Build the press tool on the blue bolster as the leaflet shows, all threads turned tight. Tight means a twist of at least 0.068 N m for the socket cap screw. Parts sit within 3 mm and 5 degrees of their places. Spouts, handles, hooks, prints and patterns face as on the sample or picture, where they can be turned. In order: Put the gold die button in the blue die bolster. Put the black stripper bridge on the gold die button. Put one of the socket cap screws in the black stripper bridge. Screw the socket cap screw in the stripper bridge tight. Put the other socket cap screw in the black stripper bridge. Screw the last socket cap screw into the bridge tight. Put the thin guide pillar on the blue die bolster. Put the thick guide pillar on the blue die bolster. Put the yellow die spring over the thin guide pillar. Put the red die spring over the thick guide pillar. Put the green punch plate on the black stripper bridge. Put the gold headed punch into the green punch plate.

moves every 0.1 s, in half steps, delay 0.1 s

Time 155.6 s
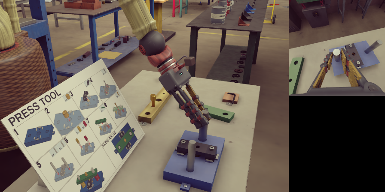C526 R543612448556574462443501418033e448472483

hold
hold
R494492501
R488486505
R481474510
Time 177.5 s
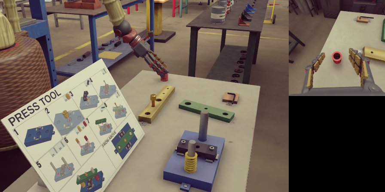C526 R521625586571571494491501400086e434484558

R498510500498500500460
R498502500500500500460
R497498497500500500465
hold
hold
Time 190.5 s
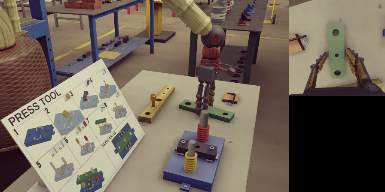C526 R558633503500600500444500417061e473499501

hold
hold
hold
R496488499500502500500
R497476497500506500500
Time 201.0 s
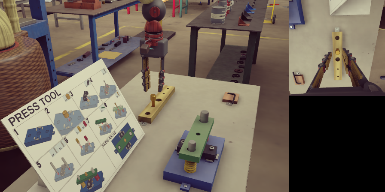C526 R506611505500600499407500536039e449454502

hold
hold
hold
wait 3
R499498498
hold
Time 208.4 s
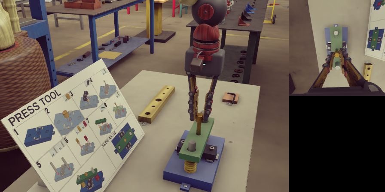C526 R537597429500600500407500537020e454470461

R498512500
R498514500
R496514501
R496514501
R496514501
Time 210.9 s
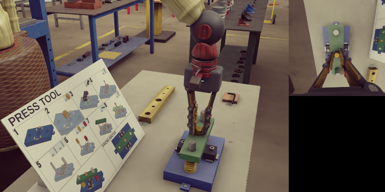C526 R537608429500600500407500537020e457477460

R496496501
hold
hold
R496498501500500500516
R496496501
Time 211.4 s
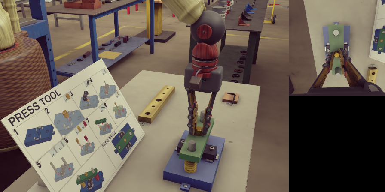C526 R537608429500600500407500538020e457477460

hold
hold
hold
hold
hold
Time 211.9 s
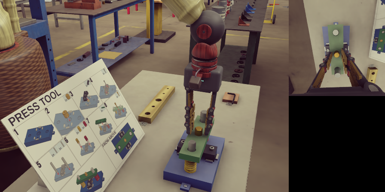C526 R537608429500600500407500538036e457476460

hold
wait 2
R496490499
R496480499500500500540
R496464501500500500540
R493448502500500500540
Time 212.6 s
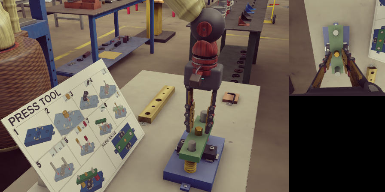C526 R536605429500600500407500538036e457475461

R489432504500500500540
R485422505500500500540
R482422506500500500540
R480432506502500500540
R485452505502500500539
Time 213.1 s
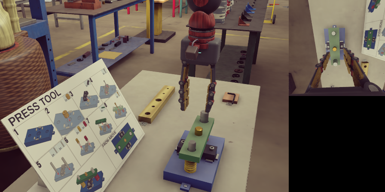C526 R533588430500600500407500538055e451463463

R489470502
R495486503
R498492501
hold
R496496499
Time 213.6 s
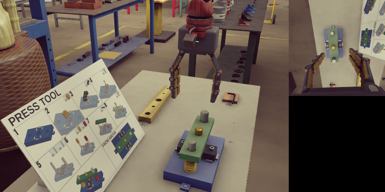C526 R532583431500600500407500538090e448459464

hold
hold
hold
hold
hold
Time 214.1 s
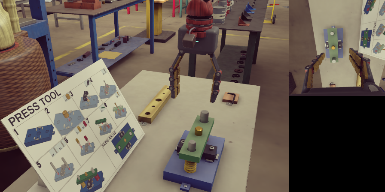C526 R532583431500600500407500538090e448459464

hold
hold
hold
hold
hold
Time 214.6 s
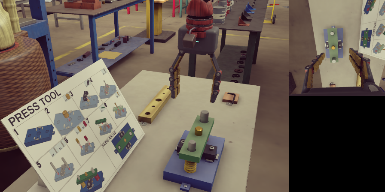C526 R532583431500600500407500538090e448459464

done
